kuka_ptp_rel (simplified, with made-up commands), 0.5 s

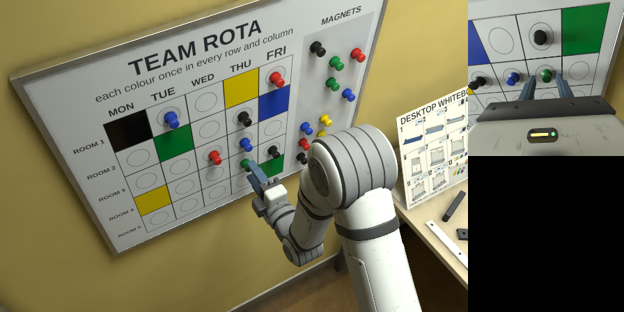R joints -12 40 135 -7 -84 -89, 619 151 1064, 94 33 -1, -1 1 -100, 42. Torso joints 576. Camera 19 246 1880, 63 -5 -78, -13 -99 -4

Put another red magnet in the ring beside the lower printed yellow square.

PTP_REL {A1 14.74, A2 2.32, A3 -1.18, A4 -14.77, A5 -1.30, A6 0.69}
GRIP(35.5)
